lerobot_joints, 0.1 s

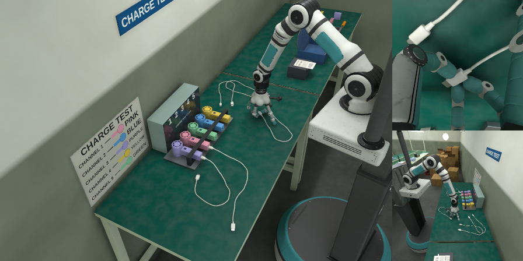R joints 6 50 107 0 22 -66, 548 -52 10, 0 0 -100, 50 87 0, 16, tips 0 -16 132, 103 -34 138, 9 13 132, -9 13 132, -103 -33 138. Torso joints 759. Base. Camera -248 1257 1218, 53 -54 -65, -75 -65 -7
{"j1.pos": 6.2, "j2.pos": 50.4, "j3.pos": 107.1, "j4.pos": 0.2, "j5.pos": 22.2, "j6.pos": -66.3, "grip.pos": 10, "thumb_x.pos": 0.0, "thumb_y.pos": -16.1, "thumb_z.pos": 131.8, "index_x.pos": 103.1, "index_y.pos": -33.7, "index_z.pos": 137.7, "middle_x.pos": 8.7, "middle_y.pos": 12.8, "middle_z.pos": 132.1, "ring_x.pos": -9.1, "ring_y.pos": 12.9, "ring_z.pos": 132.2, "little_x.pos": -102.8, "little_y.pos": -33.3, "little_z.pos": 137.9, "t1.pos": 758.6, "forward.pos": 0.0, "left.pos": 0.0, "turn_left.pos": 0.0}

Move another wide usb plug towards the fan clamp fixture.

{"j1.pos": 6.2, "j2.pos": 48.4, "j3.pos": 107.9, "j4.pos": 0.3, "j5.pos": 23.4, "j6.pos": -66.4, "grip.pos": 0, "thumb_x.pos": 0.0, "thumb_y.pos": -13.3, "thumb_z.pos": 130.1, "index_x.pos": 102.2, "index_y.pos": -33.3, "index_z.pos": 138.4, "middle_x.pos": 7.4, "middle_y.pos": 10.8, "middle_z.pos": 130.7, "ring_x.pos": -8.4, "ring_y.pos": 11.0, "ring_z.pos": 130.8, "little_x.pos": -101.6, "little_y.pos": -32.9, "little_z.pos": 138.9, "t1.pos": 758.6, "forward.pos": 0.0, "left.pos": 0.0, "turn_left.pos": 0.0}
